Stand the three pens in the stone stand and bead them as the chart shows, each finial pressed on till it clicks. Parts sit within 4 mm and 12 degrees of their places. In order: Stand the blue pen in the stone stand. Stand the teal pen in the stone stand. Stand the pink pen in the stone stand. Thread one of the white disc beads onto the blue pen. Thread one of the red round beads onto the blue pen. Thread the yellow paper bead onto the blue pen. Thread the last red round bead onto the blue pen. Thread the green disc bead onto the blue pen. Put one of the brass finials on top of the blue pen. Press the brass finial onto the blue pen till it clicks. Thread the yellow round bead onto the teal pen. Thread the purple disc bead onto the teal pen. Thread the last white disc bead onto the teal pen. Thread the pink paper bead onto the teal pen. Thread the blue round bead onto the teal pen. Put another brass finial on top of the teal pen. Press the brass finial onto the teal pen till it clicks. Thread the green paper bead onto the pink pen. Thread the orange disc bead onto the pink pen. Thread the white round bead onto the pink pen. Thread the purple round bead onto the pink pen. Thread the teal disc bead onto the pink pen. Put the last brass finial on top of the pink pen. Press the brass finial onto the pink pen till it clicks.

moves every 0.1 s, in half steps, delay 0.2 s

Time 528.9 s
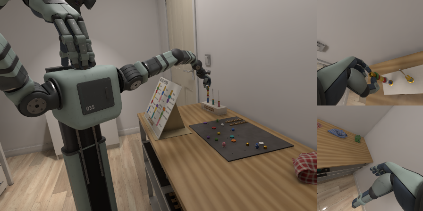C516 R469502342500600501570501429080t513490603i518589604m503590605r489590602e392471382 L584580609503600496436499423008t515475590i515446592m505463560r492466554e526516538

L487476501505500504500m500500501
L486484502
hold
L497498501500502500500
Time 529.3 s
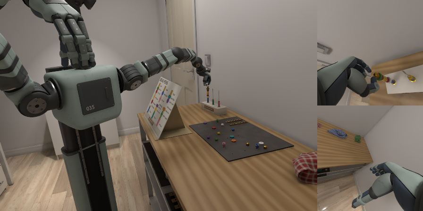C516 R469502342500600501570501429080t513490603i518589604m503590605r489590602e392471382 L583576609500600499435500424008t515475591i515446592m505463562r492466555e527514537

hold
hold
L496500498t499497500i500503500
L499500497500498500500t499496500i500505500
